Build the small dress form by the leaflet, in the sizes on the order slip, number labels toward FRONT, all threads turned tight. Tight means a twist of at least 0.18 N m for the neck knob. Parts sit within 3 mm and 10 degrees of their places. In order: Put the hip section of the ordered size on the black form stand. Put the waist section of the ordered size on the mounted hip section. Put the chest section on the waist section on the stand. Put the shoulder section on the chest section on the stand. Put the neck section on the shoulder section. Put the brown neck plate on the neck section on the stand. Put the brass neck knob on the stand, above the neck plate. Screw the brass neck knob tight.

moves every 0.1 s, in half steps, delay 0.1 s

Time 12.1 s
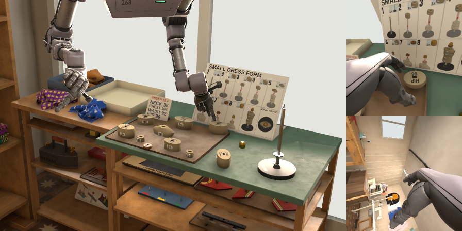C522 R419620578470532410562435456096t515488623i526605624m505606625r484606622l460602603e384606706 L547696737537592491502490401076t515499624i525408626m505408625r489460566l473462560e501589758

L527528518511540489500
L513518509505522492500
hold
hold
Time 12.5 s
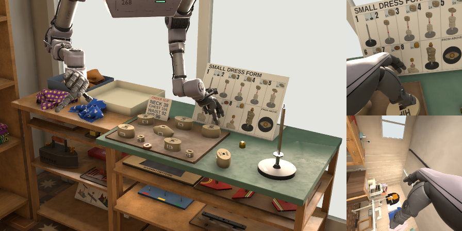C522 R419620578470532410562435456096t515488623i526605624m505606625r484606622l460602603e384606706 L553700741542590488472500404076t515499624i525408626m505408625r489460566l473462560e503591757

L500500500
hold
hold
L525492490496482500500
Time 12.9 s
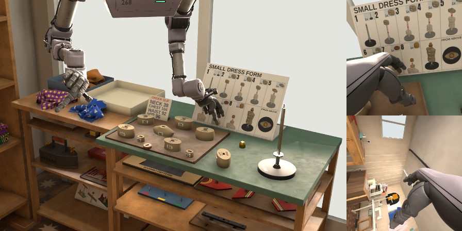C522 R419620578470532410562435456096t515488623i526605624m505606625r484606622l460602603e384606706 L553701741542590487472500404076t515499624i525408626m505408625r489460566l473462560e503591757

L550482480492460497500
L573474464488444497500
L576472454486434497500
L577468444484430499500
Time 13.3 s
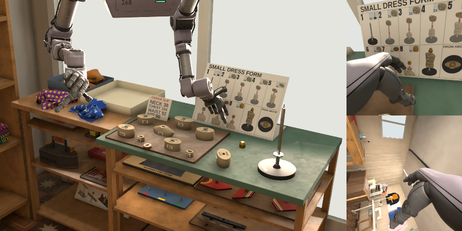C522 R419620578470532410562435456096t515488623i526605624m505606625r484606622l460602603e384606706 L562697738545589493495495400076t515499624i525408626m505408625r489460566l473462560e511593757

L571466438486430501500
L564462435488432503500
L558460433490434503500
L550460432492438505500
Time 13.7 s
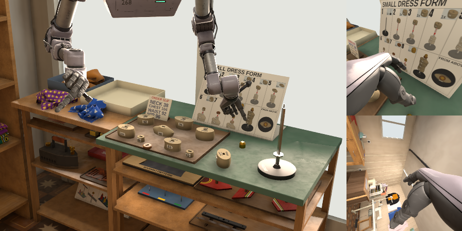C522 R419620578470532410562435456096t515488623i526605624m505606625r484606622l460602603e384606706 L576691727546589506542485410076t515499624i525408626m505408625r489460566l473462560e536596755

L542460433496442506500
L536456431495442508500
L532454430497444510500
L526448428499442510500
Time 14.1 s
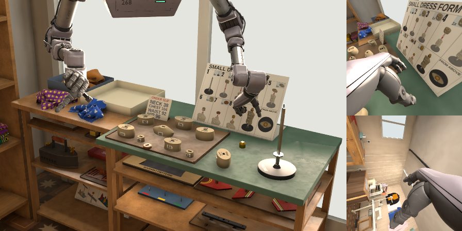C522 R419620578470532410562435456096t515488623i526605624m505606625r484606622l460602603e384606706 L585682713537591520575483437076t515499624i525408626m505408625r489460566l473462560e565590748

L522444424501440510500
L517436419501438512500
L513430421503440512500
L507424420507438513500
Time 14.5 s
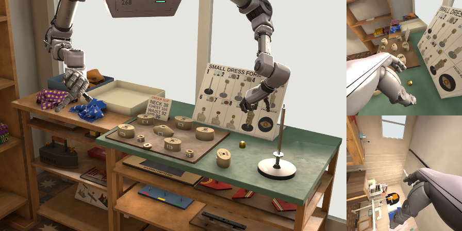C522 R419620578470532410562435456096t515488623i526605624m505606625r484606622l460602603e384606706 L588671698520593532595489472076t515499624i525408626m505408625r489460566l473462560e590574734

L502422422509440515500
L500428432509448513500
L498442446509458511500
L498468470505474506500
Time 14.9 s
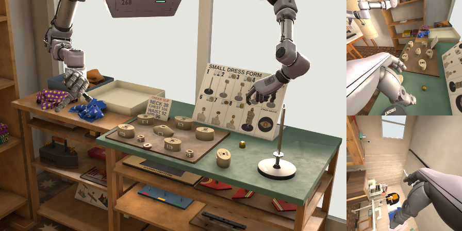C522 R420620578470532410562435456096t515488623i526605624m505606625r484606622l460602603e384606706 L588655683497591541599498511076t515499624i525408626m505408625r489460566l473463560e605553718

L499488490
hold
hold
hold
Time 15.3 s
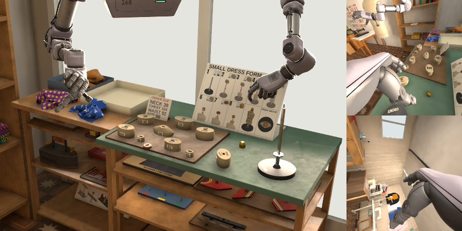C522 R419620578470532410562435456096t515488623i526605624m505606625r484606622l460602603e384606706 L587651680490590543597500522076t515499624i525408626m505408625r489460566l473463560e608547713

B502499505
B505496513
B508493524
B511490534
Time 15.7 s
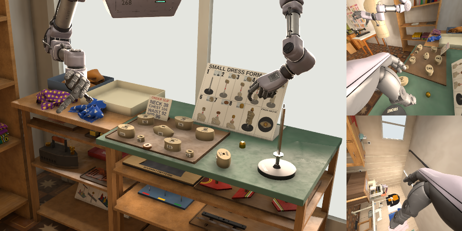C522 R422620575472532409563435458096t515488623i526605624m505606625r484606622l460602603e384606704 L587651681489590542597500525076t515499624i525408626m505408625r489460566l473462560e607548714

B515488543
B518486551
L500500498 B521484559
B523482567
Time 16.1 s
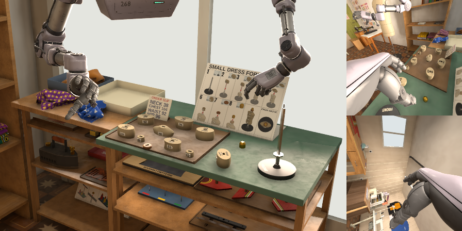C522 R433620563484532407568435466096t515488623i526605624m505606625r484606622l460602603e380606687 L584651689484590540593500537076t515499624i525408626m505408625r489460566l473463560e600547723

B525480572
B528479578
B529478581
B530478583
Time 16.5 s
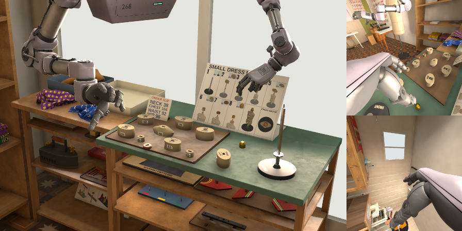C522 R455620545504532405573435481096t515488623i526605624m505606625r484606622l460602603e377606657 L576651700476590536583500556076t515499624i525408626m505408625r489460566l473463560e586548737

B530477585
B531477587
B530478584
B529478583
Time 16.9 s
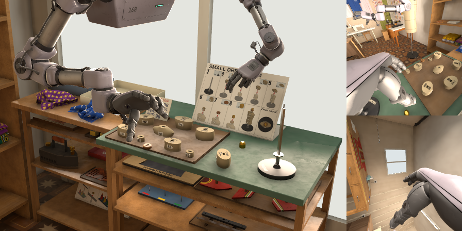C522 R485620532526532409576435499096t515488623i526605624m505606625r484606622l460602603e382606622 L564651712468590529567500574076t515499624i525408626m505408625r489460566l473462560e565548749

B528479578
B526480574
B525481570
B522483563
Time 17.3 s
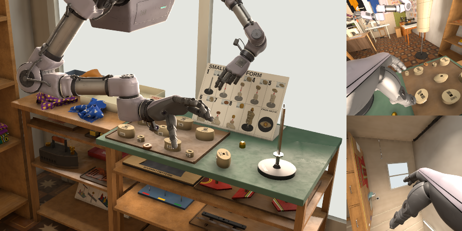C522 R515620526546532417574435516096t515488623i526605624m505606625r484606622l460602603e394606590 L552651719462590521549500587076t515499624i525408626m505408625r489460566l473463560e543548756

B519485554
B516487548
B513489539
B510492529
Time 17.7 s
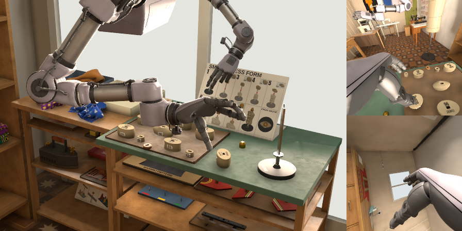C522 R535620526558532425571435527096t515488623i526605624m505606625r484606622l460602603e407606569 L542651723459590515535500594076t515499624i525408626m505408625r489460566l473463560e527548758

B506495518
B503498508
hold
hold
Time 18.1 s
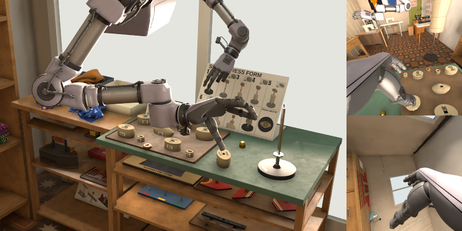C522 R541620527562532428569435531096t515488623i526605624m505606625r484606622l460602603e413606562 L539651723458590513531500595076t515499624i525408626m505408625r489460566l473463560e521548758

L499522503
L497548504
L496580500
L498600501
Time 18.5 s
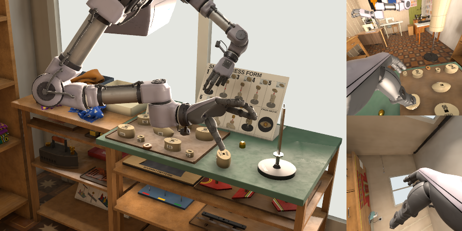C522 R541620527562532428569435531096t515488623i526605624m505606625r484606622l460602603e413606562 L539657724458590513531501595076t515499624i525408626m505408625r489460566l473463560e513560758

L497618499502498499500
L496624500
L496624502
L498622501
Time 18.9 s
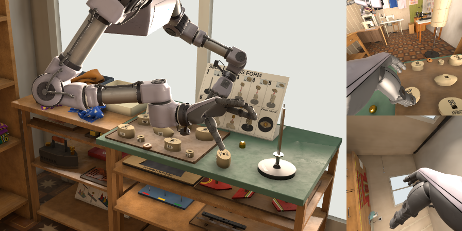C522 R541620527562532428569435531096t515488623i526605624m505606625r484606622l460602603e413606563 L539681725458590512529500596076t515499624i525408626m505408625r489460566l473463560e502592742

L497602499
L497580499
L498546501
hold
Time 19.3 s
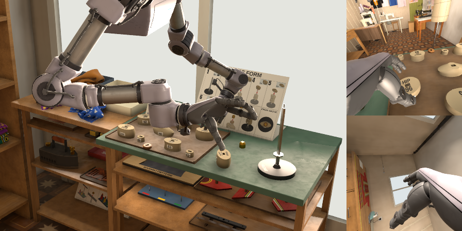C522 R541620527562532428569435531096t515488623i526605624m505606625r484606622l460602603e413606563 L538700724458590513529500596076t515499624i525408626m505408625r489460566l473463560e508608724

hold
L500500500500500500500
hold
hold
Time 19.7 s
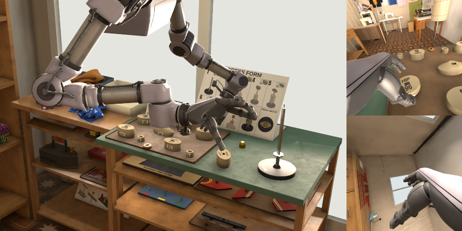C522 R541620527562532428569435531096t515488623i526605624m505606625r484606622l460602603e413606562 L538701724458590513530500596076t515499624i525408626m505408625r489460566l473463560e509609722

L497512499
L496526497
L498532496
L502532499
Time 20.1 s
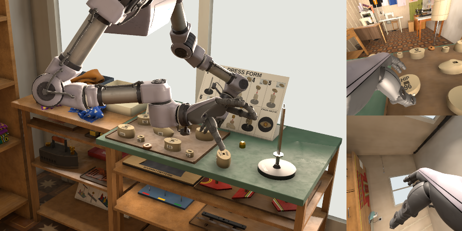C522 R541620527562532428569435531096t515488623i526605624m505606625r484606622l460602603e413606562 L538704724458590513530500596076t515499624i525408626m505408625r489460566l473463560e511610720

L501528502
L502522499t500499500i500501500m500502500
L500514500t500495500i500504500m500505500
Lt500492500i499508500m500509500
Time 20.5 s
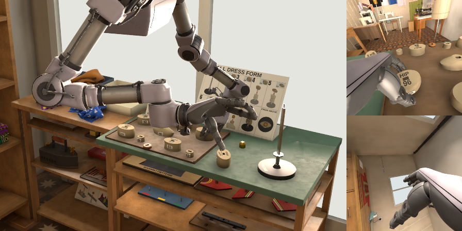C522 R541620527562532428569435531096t515488623i526605624m505606625r484606622l460602603e413606562 L538709724458590513529500596075t515498624i525408626m505408625r489460566l473463560e517612714

Lt500489500i499510500m500510500
Lt500489500i499511500m500511500
Lt500489500i499511500m500511500
Lt500499500i500499500m500501500
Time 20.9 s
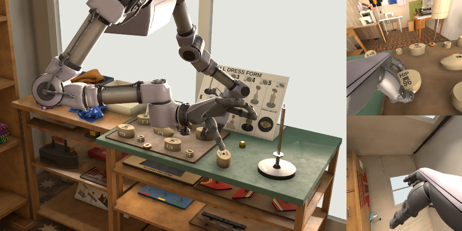C522 R541620527562532428569435531096t515488623i526605624m505606625r484606622l460602603e413606562 L538710724458590513530500596053t515488625i524419626m505419625r489460566l473463560e518612714

Lt501488499i500502500m500504499r500500498l500500498
Lt502476496i500507499m500508497r500500497
Lt502472494i499512498m500512496l500500497
L500498500t502475495m500513497r500500497
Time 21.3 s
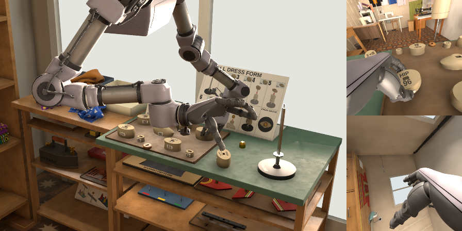C522 R541620527562532428569435531096t515488623i526605624m505606625r484606622l460602603e413606562 L538710724458590513530500596051t515485624i524419626m505419625r489460564l473462558e518612714

L500492500t502472493i499517497m500517496r500500497l500500498
L500482500l500500498
L500470500r500500497l500500498
L500458500
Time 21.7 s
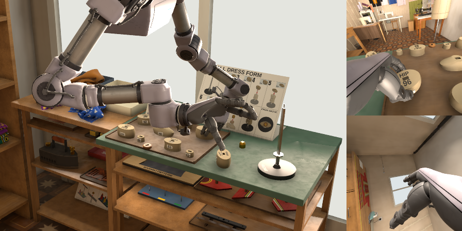C522 R541620527562532428569435531096t515488623i526605624m505606625r484606622l460602603e413606562 L538707724458590513530500595050t514486624i523420625m505420625r489460561l473462555e516612716

L500450500t503471494i499515498r500499497l500499498
L500450500
L500468500
Lt503470493r500499498l500499498
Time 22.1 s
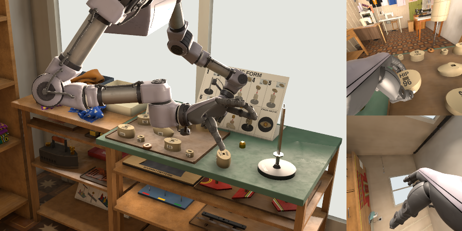C522 R541620527562532428569435531096t515488623i526605624m505606625r484606622l460602603e413606562 L538698724459590513530500595050t514486624i523421625m505420625r488459558l473462553e507608724

hold
hold
L512468492500490500500
L526436481500480500500r500499500l500499499
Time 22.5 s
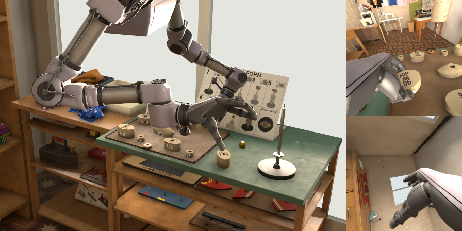C522 R541620527562532428569435531096t515488623i526605624m505606625r484606622l460602603e413606562 L538697724458590513529500596050t514486624i523421625m505420625r488458556l472461552e506607726

L546414471500466500500
L561408457500452500500
L570410448498444501500
L573414444497442499500
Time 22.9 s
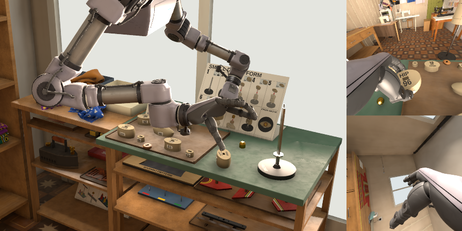C522 R541620527562532428569435531096t515488623i526605624m505606625r484606622l460602603e413606562 L548679716457590502503499600050t514486624i523421625m505420625r488457556l472460551e504597738

L574416442497440499500
L576420441498438501500
L579422439498434501500
L579426439497436499500
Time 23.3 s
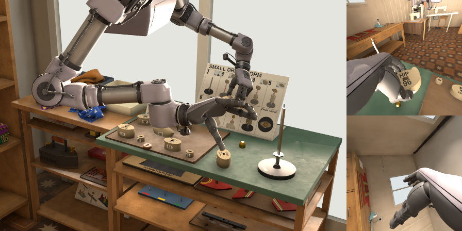C522 R541620527562532428569435531096t515488623i526605624m505606625r484606622l460602603e413606562 L564663704459590484462499592050t514486624i523421625m505421625r488457556l472460551e507583749

L576430441499438498500
L573436444499440498500
L562448450499448498500
L557454452497454499500
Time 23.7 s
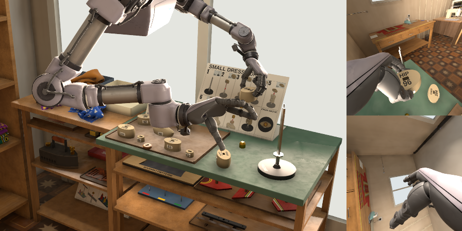C522 R541620527562532428569435531096t515488623i526605624m505606625r484606622l460602603e413606562 L579649692470590469427499568050t514486624i523421625m505421625r488457556l472460551e510570755

L555456453497454499500
L556456455499454498500
L562456450499450498500
L570456443499442498500
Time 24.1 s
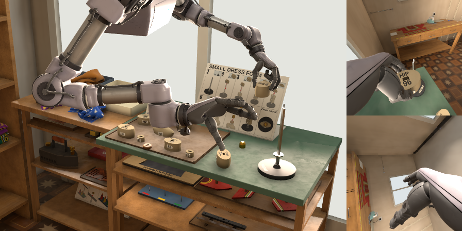C522 R541620527562532428569435531096t515488623i526605624m505606625r484606622l460602603e413606562 L590640682481590461409499542050t514486624i523421625m505421625r488457556l472460551e508577752

L579456435501436497500
L578466435501436497500
L563488447499448498500
L541512462500464500500
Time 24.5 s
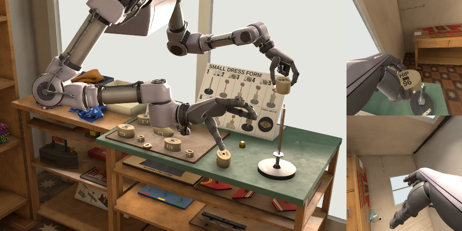C522 R541620527562532428569435531096t515488623i526605624m505606625r484606622l460602603e413606563 L607633669500590456400500500050t514486624i523421625m505421625r488457556l472460551e507609724

L522516481502480499500
hold
hold
hold
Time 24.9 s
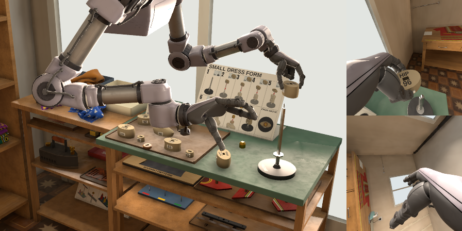C522 R541620527562532428569435531096t515488623i526605624m505606625r484606622l460602603e413606563 L611635666506590457401500488050t514486624i523421625m505421625r488457556l472460551e508618704

L489502486
L479504470
L472508460
L473508462
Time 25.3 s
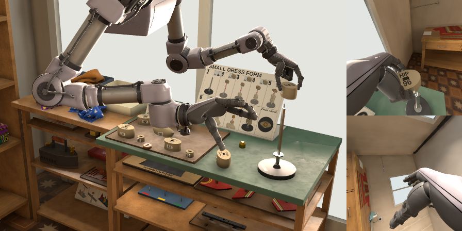C522 R541620527562532428569435531096t515488623i526605624m505606625r484606622l460602603e413606562 L608635662506590457401501488050t514486624i523421625m505421625r488457556l472460551e506620700

L479510470
L486512480t504470493
L494514492
L499516498
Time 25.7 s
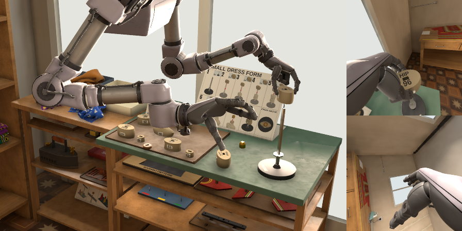C522 R541620527562532428569435531096t515488623i526605624m505606625r484606622l460602603e413606562 L604638657506590457401501488050t515486624i523421625m505421625r488457556l472460551e501623689

L500518500
L500518500
L500520500
L500518500
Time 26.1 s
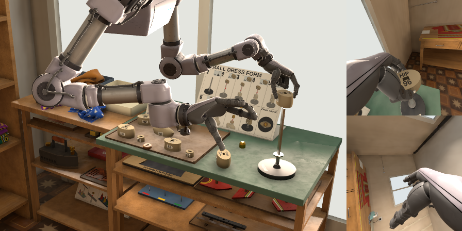C522 R541620527562532428569435531096t515488623i526605624m505606625r484606622l460602603e413606562 L604642656506590457401501488050t515486624i523421625m505421625r488457556l472460551e500623688

L500516500
L500514500
L500512500
L500510500
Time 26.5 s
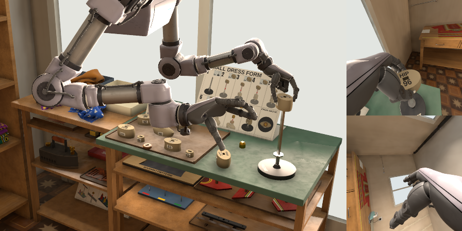C522 R541620527562532428569435531096t515488623i526605624m505606625r484606622l460602603e413606562 L604645656506590457401500488050t515486624i523421625m505421625r488457556l472460551e499623688

L500508500
hold
hold
hold
L501520502
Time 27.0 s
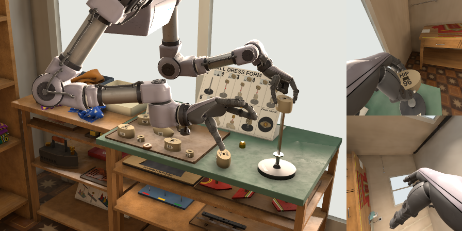C522 R541620527562532428569435531096t515488623i526605624m505606625r484606622l460602603e413606562 L604646656506590457401501488050t515486624i523421625m505421625r488457556l472460551e498623688

L500544500
L500568500
L500582500
L500590500
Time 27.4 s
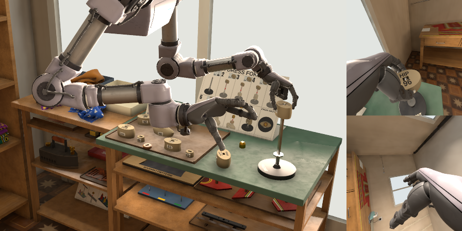C522 R541620527562532428569435531096t515488623i526605624m505606625r484606622l460602603e413606562 L604654656506590457401500488050t515486624i523421625m505421625r488457556l472460551e497623687

L500592500
L500594500
L500592500
L498590501
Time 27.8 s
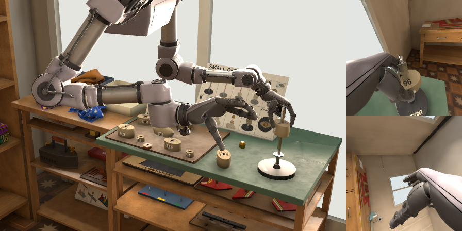C522 R541620527562532428569435531096t515488623i526605624m505606625r484606622l460602603e413606562 L604673656506590457401500488050t515486624i523421625m505421625r488457556l472460551e496623685

L500582500
L500564500
L500546500t501477496i499511499m500512498
L501524502t500492499i500504499m500504499
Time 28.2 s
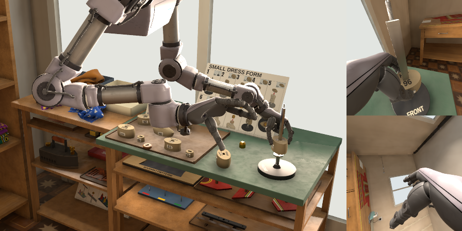C522 R541620527562532428569435531096t515488623i526605624m505606625r484606622l460602603e413606562 L604690656506590457401500488050t515486624i523421625m505421625r488457556l472460551e499623682

L501508502t500501500i500499500m500499500
hold
Li500499500m500499500
Lt500501500i500499500
Lt500502500i500497500m500497500
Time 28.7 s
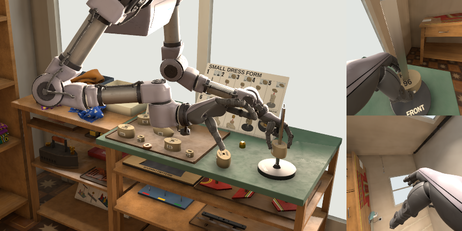C522 R541620527562532428569435531096t515488623i526605624m505606625r484606622l460602603e413606562 L604693656506590457401501488055t515489624i524418625m505419625r488457556l472460551e501623682

Lt500507500i501494500m500493500r500501503l500501502
Lt500509500i501491500m500490500r500502506l500501504
Lt500506500i501494500m500494500r500503507l500501505
Li500498500m500498500r500502506l500501505
Lr500501504l500501504
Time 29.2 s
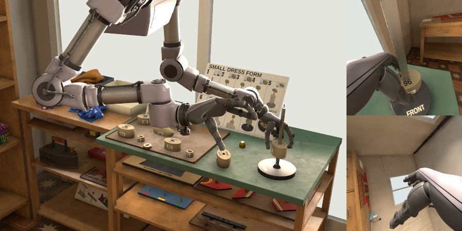C522 R541620527562532428569435531096t515488623i526605624m505606625r484606622l460602603e413606562 L604693657506590457401501488071t515496624i524410625m505410625r489460562l473461555e500623682

Ll500501504
Lt500499500
Lr500500501
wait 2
L490470520503504501500t500501500
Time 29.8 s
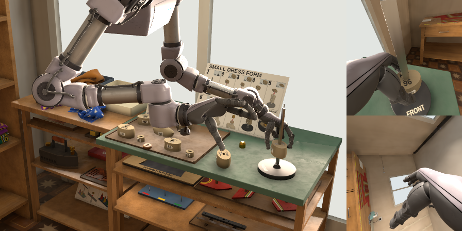C522 R541620527562532428569435531096t515488623i526605624m505606625r484606622l460602603e413606562 L604693656506590457401501488070t515496624i524411625m505410625r489460566l473462560e500623682

L478440542505510502500
L453432563510524502500
L430440570516540501500
L411460573521554503500
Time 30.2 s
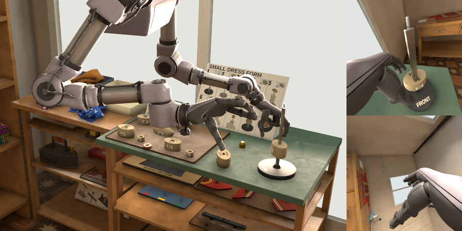C522 R541620527562532428569435531096t515488623i526605624m505606625r484606622l460602603e413606562 L597683666501592462400500499071t515496624i524411625m505410625r489460566l473462560e495622692

L403474570524562504500
L397488568525568506500
L394496565525572506500
L395502563526574507500
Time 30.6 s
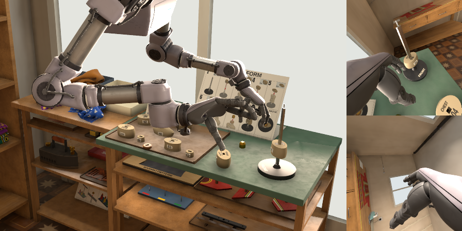C522 R541620527562532428569435531096t515488623i526605624m505606625r484606622l460602603e413606562 L577678681486597482409495541071t515497624i524411625m505410625r489460566l473462560e486613716

L398504561526574507500
L402506559525574510500
L407506556523574511500
L411506555523574511500
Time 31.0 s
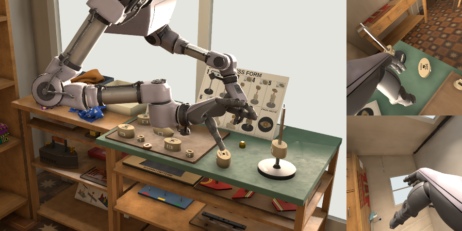C522 R541620527562532428569435531096t515488623i526605624m505606625r484606622l460602603e413606562 L556678694479597509442480579071t515497624i524411625m505410625r489460566l473462560e482600733

L415508553523574511500
L418508551523574511500
L422508549522574514500
L424508548522576514500
